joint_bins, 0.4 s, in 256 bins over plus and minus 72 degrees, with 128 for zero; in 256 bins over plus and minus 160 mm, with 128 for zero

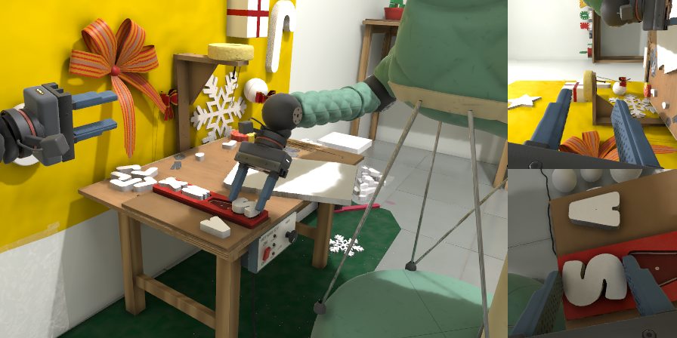R joints 39 27 -86 121 42 -59 -4, 400 170 450, -4 59 -81, 100 6 0, 59. L joints 66 84 -105 108 4 70 125, 514 407 661, -3 -100 7, 25 -7 -97, 41. Torso joints 444. Camera -75 787 827, 56 -75 -36, -79 -61 5

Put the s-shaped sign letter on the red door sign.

127 128 128 127 127 129 127 126 128 128 128 128 128 128 128 94 128
